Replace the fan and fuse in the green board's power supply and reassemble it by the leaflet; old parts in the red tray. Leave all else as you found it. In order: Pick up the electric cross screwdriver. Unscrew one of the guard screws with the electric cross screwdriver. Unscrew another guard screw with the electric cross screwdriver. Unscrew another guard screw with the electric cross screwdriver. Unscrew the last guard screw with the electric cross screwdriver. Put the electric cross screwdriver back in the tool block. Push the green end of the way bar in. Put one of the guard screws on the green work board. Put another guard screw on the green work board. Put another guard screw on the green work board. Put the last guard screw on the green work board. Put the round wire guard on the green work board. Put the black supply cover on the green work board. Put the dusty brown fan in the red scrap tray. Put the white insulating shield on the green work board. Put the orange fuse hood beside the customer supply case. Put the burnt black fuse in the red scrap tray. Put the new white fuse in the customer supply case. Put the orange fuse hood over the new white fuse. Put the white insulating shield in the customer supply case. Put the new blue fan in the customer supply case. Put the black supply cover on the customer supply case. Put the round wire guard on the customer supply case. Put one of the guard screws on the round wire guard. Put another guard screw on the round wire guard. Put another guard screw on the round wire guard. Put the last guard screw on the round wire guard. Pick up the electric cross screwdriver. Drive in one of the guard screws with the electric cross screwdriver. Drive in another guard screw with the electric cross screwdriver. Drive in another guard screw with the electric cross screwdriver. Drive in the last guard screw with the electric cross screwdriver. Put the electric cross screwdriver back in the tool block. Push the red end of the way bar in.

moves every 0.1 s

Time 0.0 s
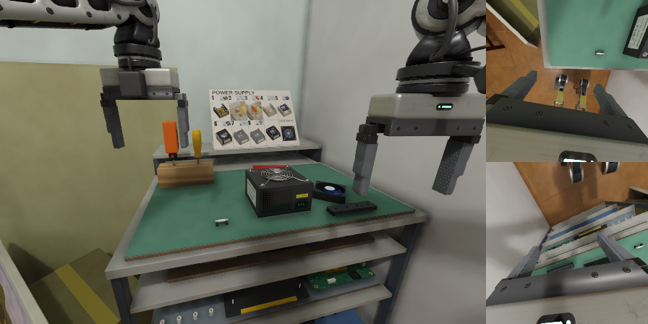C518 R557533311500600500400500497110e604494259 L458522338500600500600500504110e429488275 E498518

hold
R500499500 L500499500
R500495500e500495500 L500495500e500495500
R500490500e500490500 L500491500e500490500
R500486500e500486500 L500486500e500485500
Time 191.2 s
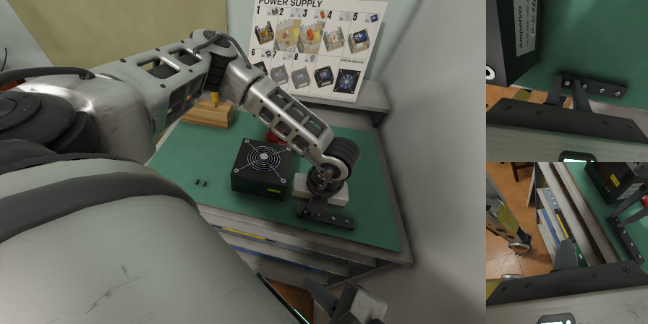C551 R535622264457563565545453576000e528597163 L542621303500600500597500475021e486540340 E544551

hold
hold
L500500499500500500478
hold
L500500500
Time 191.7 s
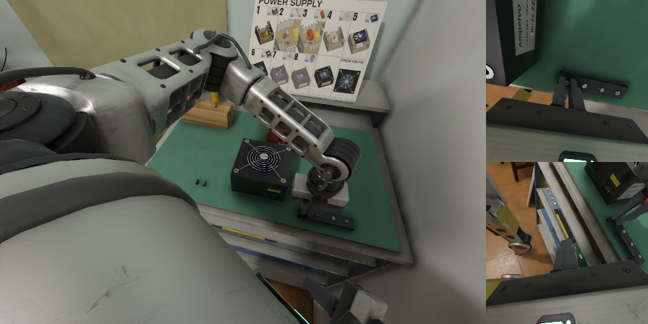C551 R535622264457563565545453576000e528597163 L542621303500600500597500475008e486541340 E544551

hold
L500494500
L500485500
L499476502
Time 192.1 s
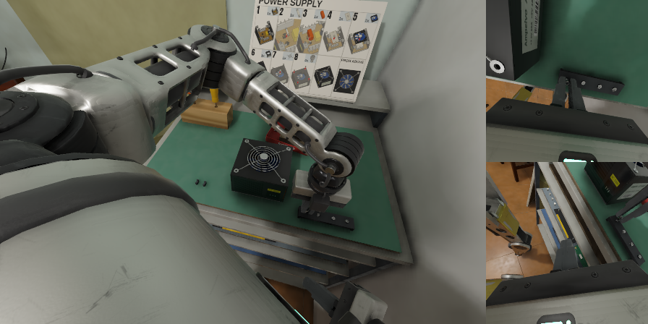C551 R535622264457563565545453576000e528597163 L542616303500600500597500475008e485539340 E544551

L496470504
L490467509
L483466515
Re500499500 L477470520e467479507
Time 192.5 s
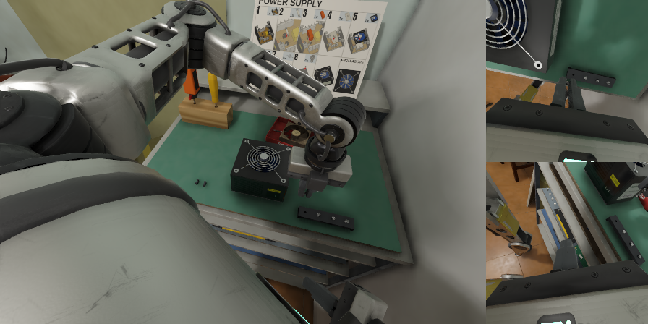C551 R535622264457563565545453576000e528597163 L536602308501600500597499475008e477531343 E544551

L474475522
L476483521
L482491517
L489498511
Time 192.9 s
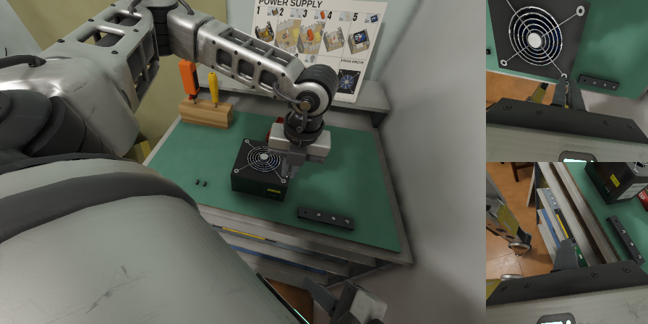C551 R535622264457563565545453576000e528596163 L528596316501600500597499475008e463526345 E544551

L495503504
L499504501
L500502500
hold
hold
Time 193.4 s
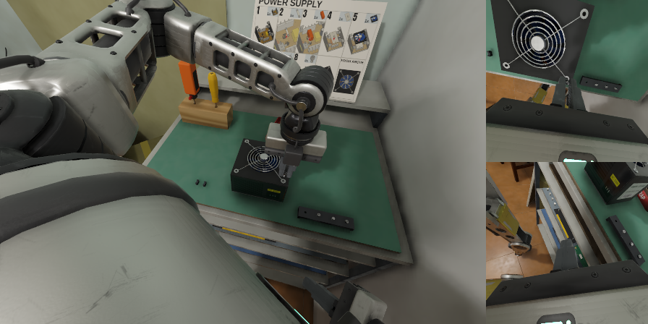C551 R535622264457563565545453576000e528596163 L526597317500600500597500475008e461527345 E544551

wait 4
L500501499
L500503498
L500504497
L500504496
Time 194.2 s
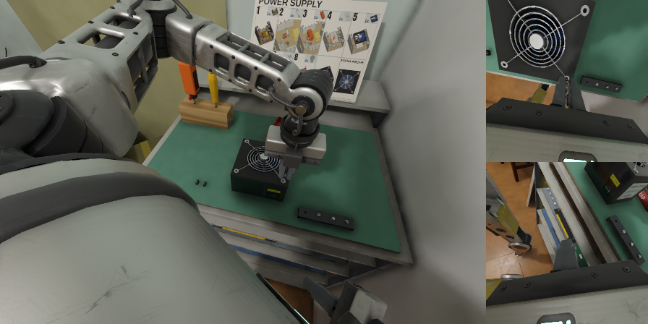C551 R535622264457563565545453576000e528596163 L526598316500600500597500475008e462527345 E544551

L500505497
L500506499
L500506501
L500505501
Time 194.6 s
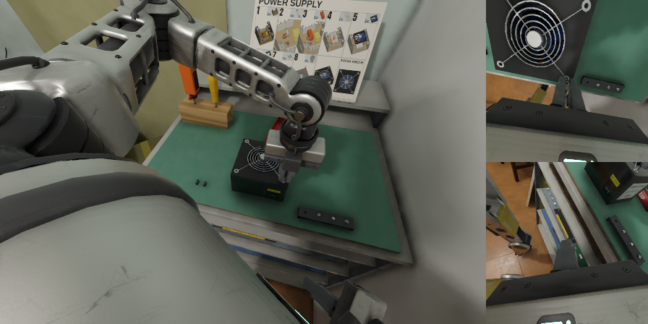C551 R535622264457563565545453576000e528597163 L527600315500600500597500475008e463528345 E544551

L500507501
L500500500
L500500500
hold
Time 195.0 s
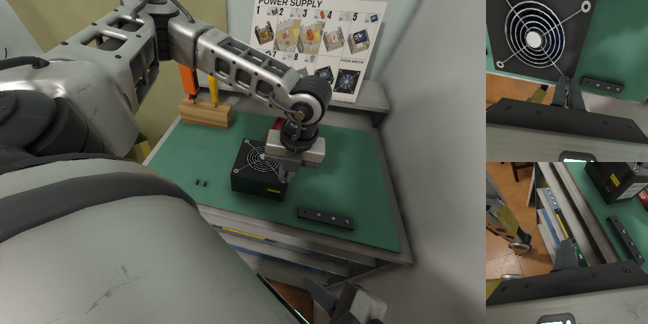C551 R535622264457563565546453576000e528596163 L527600315500600500597500475008e462528345 E544551

hold
hold
hold
hold
L500501500
hold
L500502500
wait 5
L500502499
L499502499
L499502500
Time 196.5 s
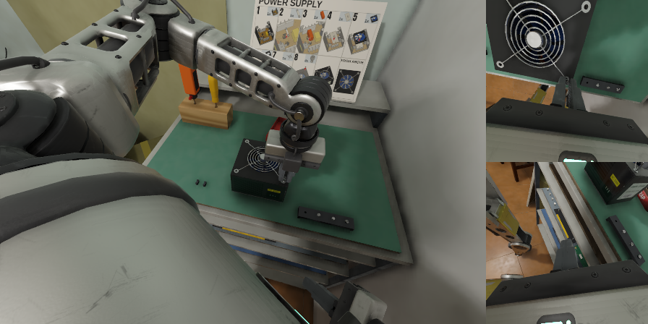C551 R535622264457563565545453576000e528596163 L527600315501600501597500475008e463529345 E544551

L499502501
hold
L500502502
hold
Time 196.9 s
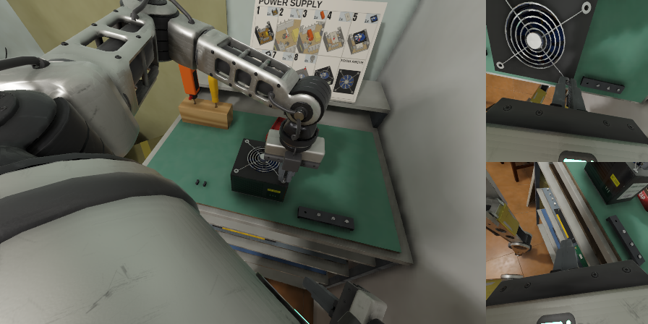C551 R535622264457563565545453576000e528596163 L527600316500600500597500475008e462529345 E544551

L500502500
hold
L500501499
L500502499
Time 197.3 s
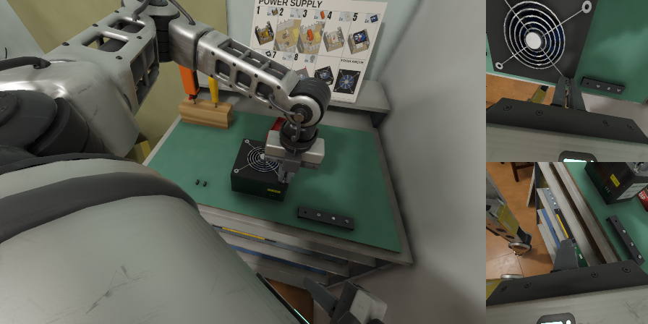C551 R535622264457563565545453576000e528597163 L527601316500600500597500475008e462529345 E544551

hold
L500502500
L500502500
L500502500
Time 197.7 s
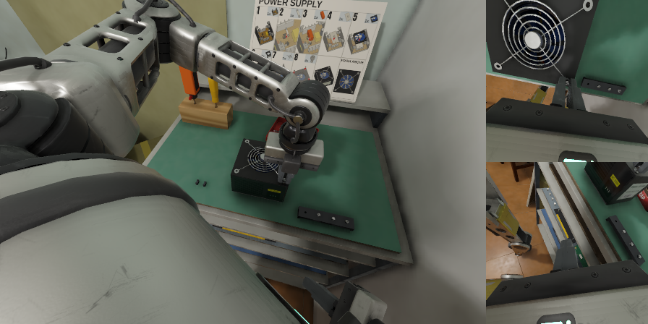C551 R535622264457563565545453576000e528596163 L526602316500600500597500475008e463529345 E544551

L500502500
L500502500
L501503500
hold
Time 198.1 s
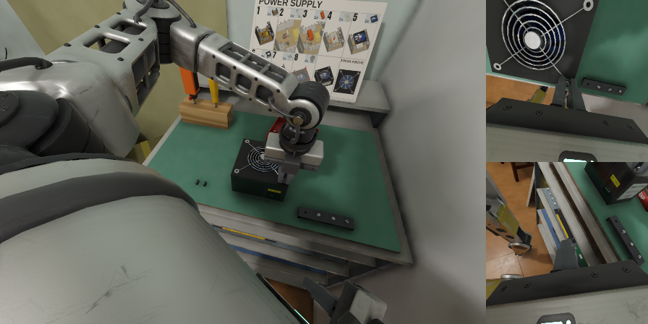C551 R535622264457563565545453576000e528597163 L527602316500600501597500475008e463530345 E544551

L500503500
hold
hold
L500502500
hold
hold
L500500500
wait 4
L500500500500500500513
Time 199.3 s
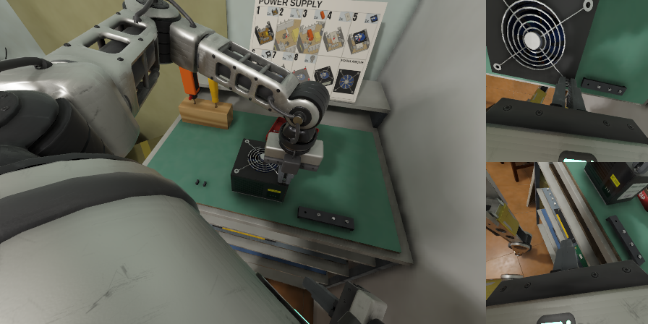C551 R535622264457563565545453576000e528597163 L526602316500600500597500475008e463530345 E544551

hold
hold
hold
L500498500
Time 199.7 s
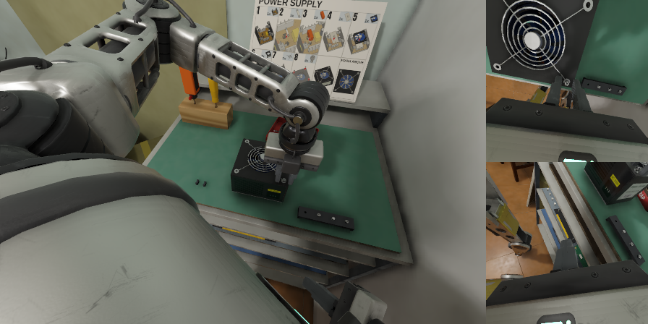C551 R535622264457563565545453576000e528596163 L526602316500600500597500475021e463530345 E544551

L500491500
L502487499
L507488496
L515495491
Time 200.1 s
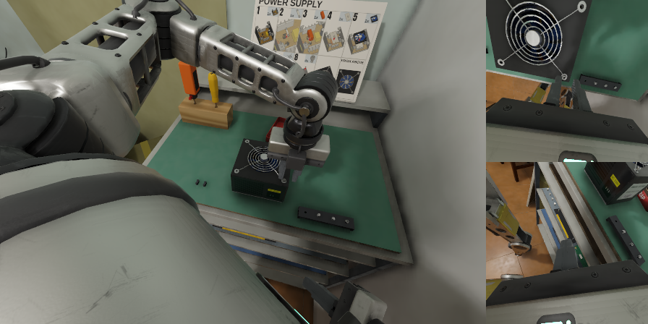C551 R535622264457563565545453576000e528596163 L529597314500600501597500475021e464528345 E544551

L524507486
L529518482
L531525480
L531528481
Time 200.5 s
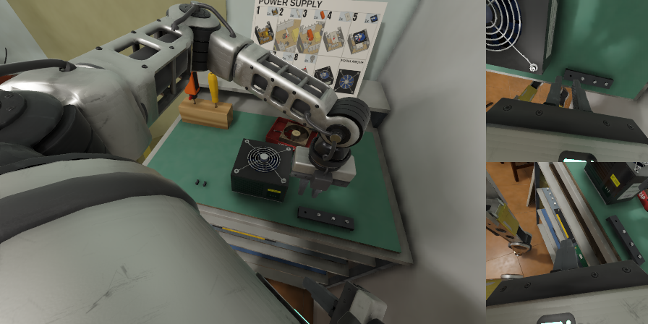C551 R535622264457563565545453576000e528596163 L541606306500600500597500475021e479532343 E544551

L528529482
L523526485
L515521491
L508515495
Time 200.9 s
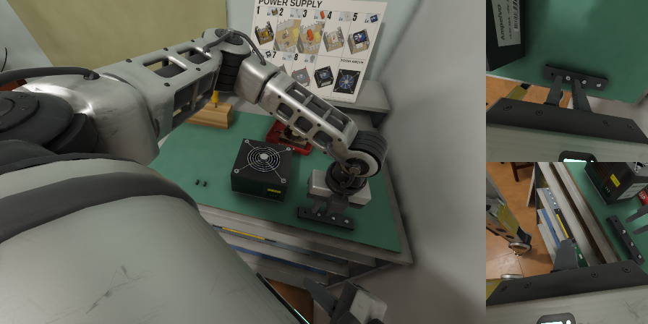C551 R535622264457563565545453576000e528596163 L550616301500600500597500475021e492539338 E544551

L503508498
hold
hold
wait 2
L500503501499501500500
